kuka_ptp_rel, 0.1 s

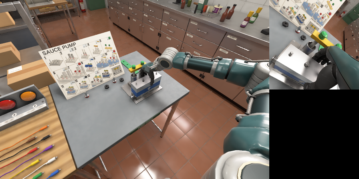R joints 81 70 -94 98 72 -44 24, 575 -303 962, -2 1 -100, 97 22 -1, 65, tips 15 7 125, 21 87 126, 4 87 126, -12 88 122, -28 90 109. Torso joints 749. Base. Head -23 49. Camera 125 -36 1468, 61 -25 -75, -39 -92 0

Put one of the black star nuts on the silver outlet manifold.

PTP_REL {A1 1.06, A2 0.30, A3 0.84, A4 0.59, A5 0.88, A6 -1.76, A7 -0.36}
GRIP(65.0)
